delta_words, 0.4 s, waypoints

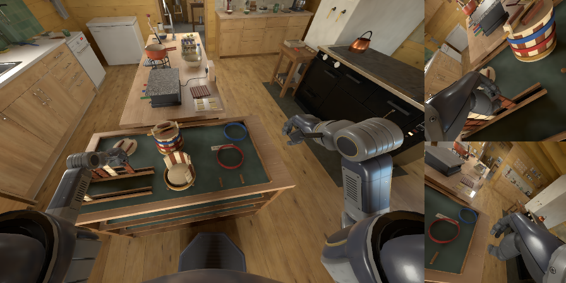R 270 383 322, 0 98 21, 1 -21 98, 23, tips 15 28 124, 24 66 125, 7 66 125, -10 40 66, -22 39 59. L -451 640 365, 0 100 -1, 16 -1 -99, 5, tips 15 -37 124, 24 -57 125, 6 -57 125, -10 -41 64, -21 -40 57. Base. Head 0 52. Camera 771, 0 78 62, 100 0 0

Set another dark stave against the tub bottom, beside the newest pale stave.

R right 0 tipaway 0t500500500i500500500m500500500r500501499l500500500 L right 3 up 50 cw 8 close 5t501489497i499505498m500504498r500500496l500500497 B500500500
